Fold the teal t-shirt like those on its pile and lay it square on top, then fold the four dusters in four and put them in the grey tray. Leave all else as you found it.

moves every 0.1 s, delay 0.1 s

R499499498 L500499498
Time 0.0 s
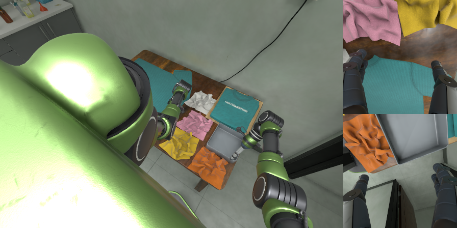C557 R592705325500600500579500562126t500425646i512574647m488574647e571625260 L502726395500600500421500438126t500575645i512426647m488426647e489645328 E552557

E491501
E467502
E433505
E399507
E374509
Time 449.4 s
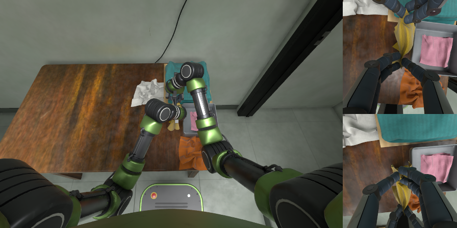C560 R513669369504600509600496502000t500494646i512505647m488505647e549642286 L513669344499592540600500502000t500511646i512494648m488495647e455651253 E500560

R536511501499500498500 L536510500
R534511500499500498500 L534510499499502497500
R532511500499500498500 L532512499
R530512500499500497500 L530513499499502497500
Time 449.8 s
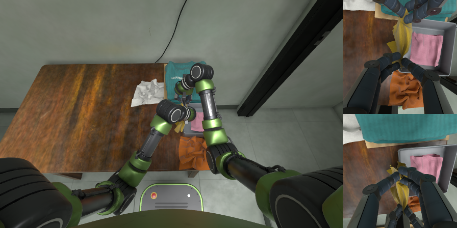C560 R524672370506600508600494502000t500494646i512505647m488505647e553642285 L523672344502592539600498501000t500511646i512494648m488495647e458651256 E500560

R527514500498500497500 L528514499499501496500
R526515500498500497500 L527515499499501496500
R525516500498501497500 L526516499499502496500
R524517500498501497500 L525517499499502496500
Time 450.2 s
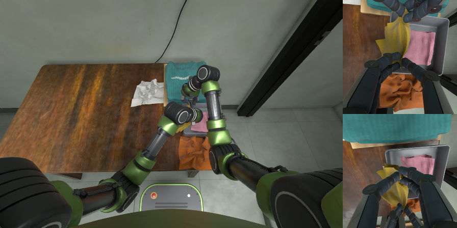C560 R532677370508599506600491502000t500494646i512505647m488505647e555643284 L532677345505592538600494500000t500511646i512494648m488495647e461650258 E500560

R523517499498501497500 L523517499499502496500
R522517500498500497500 L522518499499501496500
R521517499499500497500 L521517499499501496500
R520516500499500497500 L520517499499501497500
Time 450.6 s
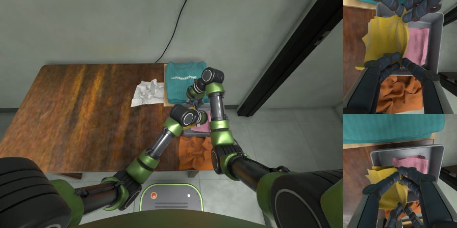C560 R539682370511599504599489501000t500494646i512505647m488505647e556643284 L538682345509593537600491498000t500511646i512494648m488495647e462650259 E500560

R519516500499500497500 L519516500499502497500
R518516500498500497500 L519516499498502497500
R518516500498500497500 L518516499498502496500
R517516500498500497500 L517516499
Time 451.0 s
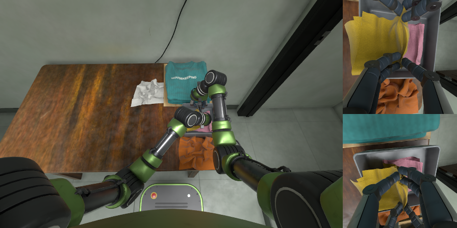C560 R545688370515599501599485502000t500494646i512505647m488505647e558643284 L545688345513593535599487497000t500511646i512494648m488495647e465649261 E500560

R516516500 L516516499499501497500
R515515499499500498500 L515516499499501497500
R514515499499500498500 L514516499
R513515499499500498500 L512515499498501498500
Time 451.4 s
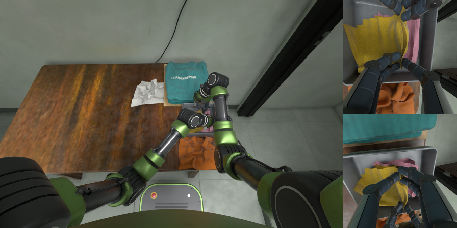C560 R551693370517599500599483502000t500493646i512505647m488505647e559643284 L551693345516593533599484496000t500511646i512494648m488495647e467648262 E500560

R511515500499500498500 L511514500499500498500
R509514500499500498500 L509513499499500498500t500484493i500513494m500512495
R508513500499500498500 L508513499499500498500t500489495i500510495m500508496
R506511499 L506511499t500490496i500509496m500507497
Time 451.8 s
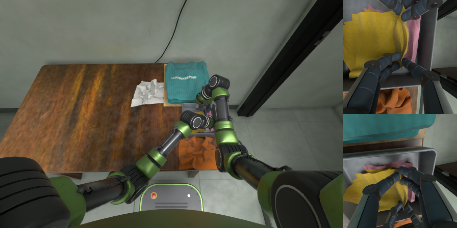C560 R554697370518598498598482502000t500493646i512505647m488505647e560643285 L554697345518593532598483496000t500511646i512494648m488495647e468648264 E500560

R505510499 L506509499
R504508499500500499500 L504508499
R503506499 L503506499
hold
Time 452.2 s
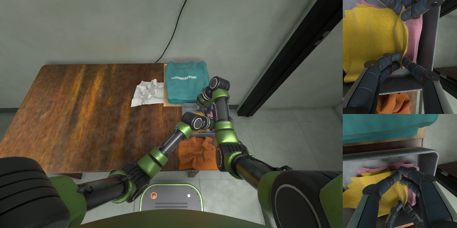C560 R556701370520598498598480502000t500493646i512505647m488505647e560642285 L556701345519593531598482496000t500511646i512494648m488495647e469647265 E500560

R500501500
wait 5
R498499500
hold
hold
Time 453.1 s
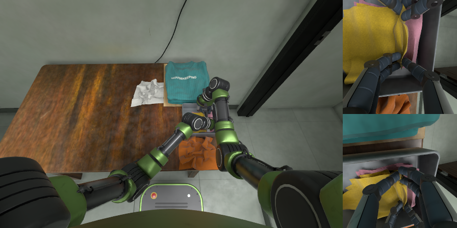C560 R556701370520598498598480502000t500493646i512505647m488505647e560642285 L556701345519593531598482496000t500511646i512494648m488495647e469647265 E500560

hold
hold
R499496499 L498496498
R499492499 L497493498
R498488499501501501500 L496489499501501501500
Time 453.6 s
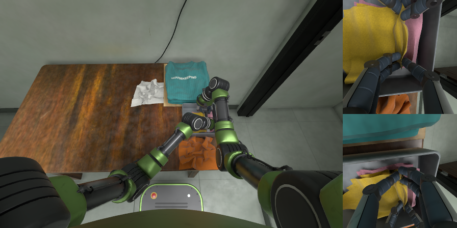C560 R555701370520598498598480502000t500493646i512505647m488505647e560642285 L556701345519593531598482496000t500511646i512494648m488495647e469647265 E500560

R496485499501501502500 L496485499
R495482499502501502500 L495482499501501502500
R494478499502501503500 L494479499501500502500
R492475499502501503500 L492476499502500503500
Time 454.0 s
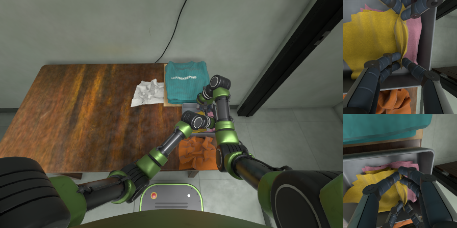C560 R554696370518598499598482501000t500493646i512505647m488505647e560643284 L554696345517593532598483495000t500511646i512494648m488495647e469648264 E500560

R491473499502501503500 L490473499502500503500
R489471499503501503500 L488471499502500503500
R488470499503500503500 L487470499502499503500
R487469498503500504500 L485469498502499504500
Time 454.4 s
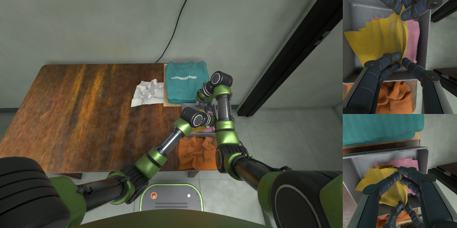C560 R551687370514599502599486500000t500493646i512505647m488505647e560643284 L551687345514593534599486495000t500511646i512494648m488495647e468648263 E500560

R485467499503500504500 L484467498503498504500
R483467499504500504500 L483466498503498504500
R481466499504500504500 L482466498503498504500
R479467499504500504500 L480467499503499504500
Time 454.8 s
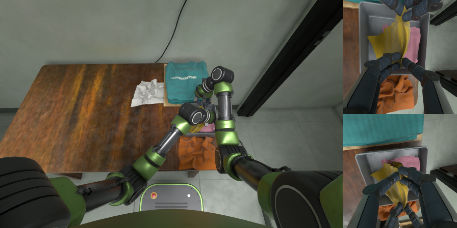C560 R546677370510599506600490499000t500494646i512505647m488505647e559643284 L546677345510592537600491496000t500511646i512493648m488495647e467648262 E500560

R479468499504500504500 L479468499503499504500
R477471499503500504500 L478470499503499504500t500488495i500510495m500508496
R477473499503500503500 L477473498502498503500t500487495i500511495m500510496
R475475499503499503500 L475475498502498503500t500485493i500512494m500511495
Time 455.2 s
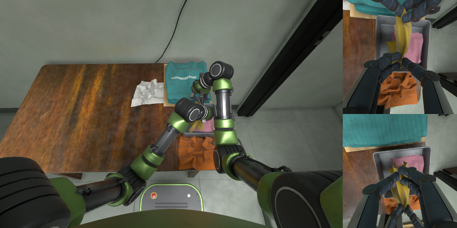C560 R539668370506599509600494499000t500494646i512505647m488505647e558643284 L539668345506592540600495497000t500511646i512493648m488495647e466649262 E500560

R474476499 L474477497502499503500t500487495i500511495m500510496
R472478499502500502500 L472478497502499503500t500489495i500510495m500508496
R471479499502500502500 L471479498503499503500t500487495i500511495m500510496
R469482499 L470481498t500486493i500513494m500511495
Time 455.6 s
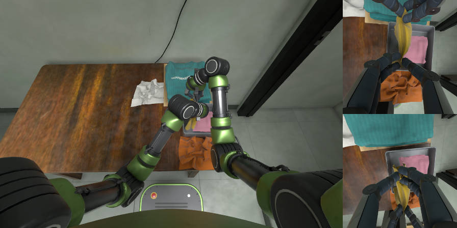C560 R531661370504599511600496500000t500494646i512505647m488505647e555642286 L531661345503591542600498499000t500511646i512493648m488495647e463649261 E500560

R469485499 L470485498502499502500t500484493i500514494m500512495
R469491498501500501500 L469490497501499502500t500483492i500515493m500513494
R469496498 L469495497t500482492
R468502498 L469501497500499502500
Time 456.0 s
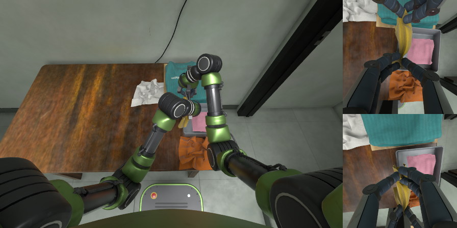C560 R523657370502599512600498500000t500494646i512505647m488505647e553641287 L523657344501590543600499499000t500511646i512493648m488495647e461650260 E500560

R468506498499500500500 L469506497
R468511498 L468511496499499502500
R468514497498500500500 L468513496499499502500
R468517497 L468516496498499502500
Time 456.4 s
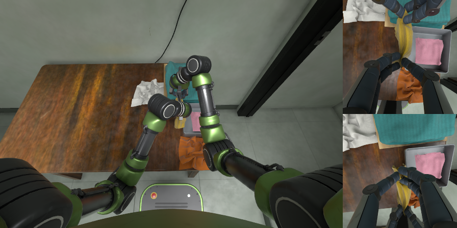C560 R512660369503599511600497500000t500494646i512505647m488505647e548641287 L511660344499590543600501500000t500511646i512493648m488495647e456651255 E500560

R469518497498500501500 L469518496
R471519497498500500500 L471519496498499501500
R473520497498500500500 L473520496498500501500
R475522496498500500500 L475522496498500501500
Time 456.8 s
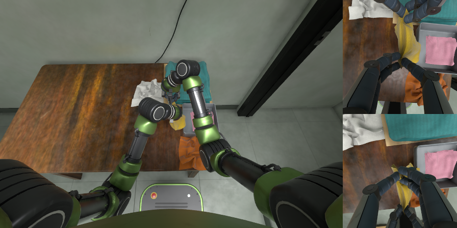C560 R502666368503600508600497500000t500494646i512505647m488505647e545640287 L502666343497591541600503501000t500511646i512493648m488495647e453652250 E500560

R477524497498500500500 L477525496498500501500
R477526497498500501500 L478527496497500501500
R478527497498500501500 L478528497497499501500
R478528497497500501500 L478528497497500500500
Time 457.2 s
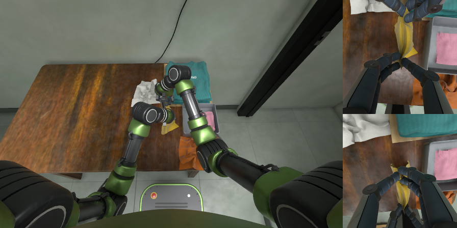C560 R496673367502600506600498500000t500494646i512505647m488505647e543640287 L496673342497592539600503501000t500511646i512493648m488495647e451652246 E500560

R478527497497500500500 L478528497497500500500
R478527498497500500500 L477528497497500500500
R477526498498500500500 L477526497
R477525498498500500500 L477526497497500500500
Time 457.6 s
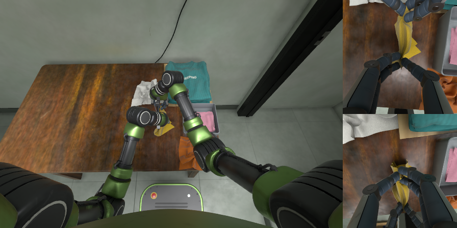C560 R488682367502600502600498500000t500494646i512505647m488505647e540639288 L488683341497594535600503501000t500511646i512493648m488495647e449652241 E500560

R476525498498500500500 L476525497
R476524498497500500500 L476525498497500500500
R476523498497500501500 L476523498
R476522498497500501500 L476523498498500501500t500484492i500514493m500512494
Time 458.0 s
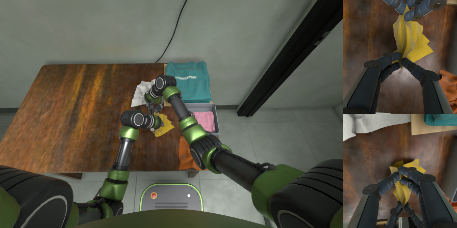C560 R480690366503600499600497500000t500494646i512505647m488505647e536636290 L480691341497595532600503501000t500511646i512493648m488495647e449652239 E500560

R477521498 L477521498498500501500t500485493i500513494m500511495
R478519498498500500500 L478520498497500501500t500490496i500510496m500508497
R479518498498500500500 L479518498i500509496m500507497
R480516499498500500500 L480516498498500500500
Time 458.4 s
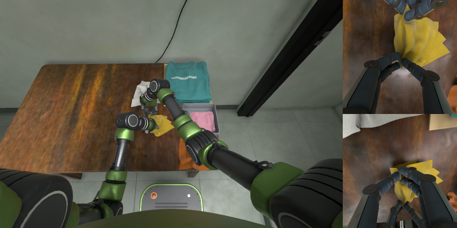C560 R474696366502600496600498500000t500494646i512505647m488505647e533634292 L474697340496595530600504501000t500511646i512493648m488495647e449652238 E500560

R482515499498500500500 L481514498498499500500t500490496
R484512499 L484512498
R487510498499500501500 L487510498498500500500
R490507498 L490508499
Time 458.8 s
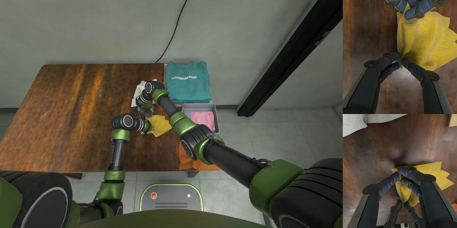C560 R468702366503600494600497500000t500494646i512505647m488505647e528629296 L467702340496596528600503501000t500511646i512493648m488494647e450652238 E500560

R492505499499500501500 L492505499
L495503499
hold
hold
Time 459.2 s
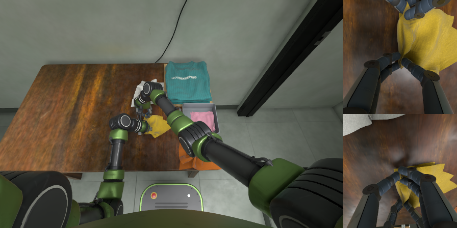C560 R465703365502600493600498500000t500494646i512505647m488505647e527627298 L465703340497596527600503501000t500511646i512493648m488494647e450652238 E500560

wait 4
R502499499 L502499499
hold
hold
hold
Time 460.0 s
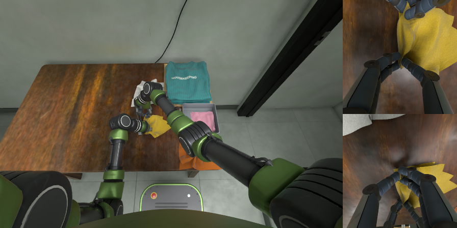C560 R466703365502600493600498500000t500494646i512505647m488505647e527627298 L465703340497596527600503501000t500511646i512493648m488494647e450652238 E500560

hold
Rt500513493i500490495m500490495 Lt500493497i500506497m500505498
Rt500499497i500503498m500503498 Lt500503498i500495498m500494499
Rt500483500i500517500m500517500 Lt500514500i500483499m500482500
Rt500478500i500522500m500522500 Lt500518499i500479499m500479499
Rt500479501i500520501m500520500 Lt500515500m500482500
Rt500489500i500511500m500511500
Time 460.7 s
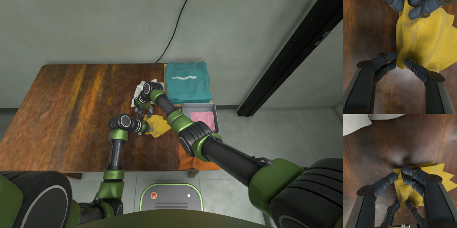C560 R466703365502600493600498500019t500481645i512517646m488517647e527627298 L465703340497596527600503501023t500521646i512481647m488482647e450652238 E500560

Rt500496500 Lm500496500
Li500499500
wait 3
R500498499 L500498499
R498496499 L498496499
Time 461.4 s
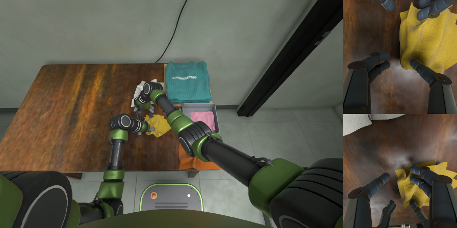C560 R466703365502600493600498500040t500471645i512528647m488528647e527627298 L465703340497596527600503501040t500529645i512472647m488472647e450652238 E500560

R496494499 L496494499
R494491499 L494492499
R493489499 L493489499
R494485499 L494486499
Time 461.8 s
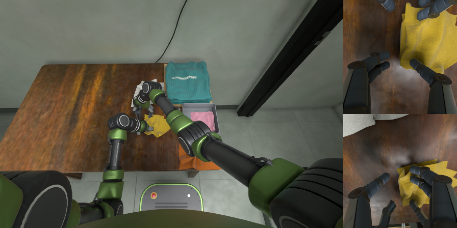C560 R464701365502600493600498501040t500471645i512528647m488528647e526627298 L464701340497596527600503501040t500529645i512472647m488472647e450652238 E500560

R497483499 L496482498
R500480499 L499480497
R504480499 L502478495
R506481499501501500500 L504481494
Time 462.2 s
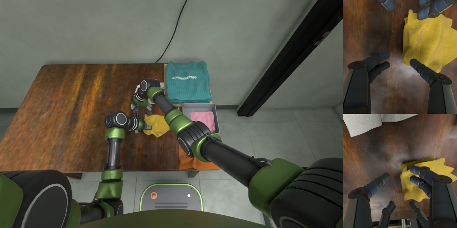C560 R463696365502600493600498500040t500471645i512528647m488528647e526627297 L463696339497596527600503501040t500529645i512472647m488472647e450652238 E500560

R508487498 L506485493
R513492497502500500500 L509491493499500501500
R520497496502500500500 L515496493
R528499495503500500500 L522498494499500501500
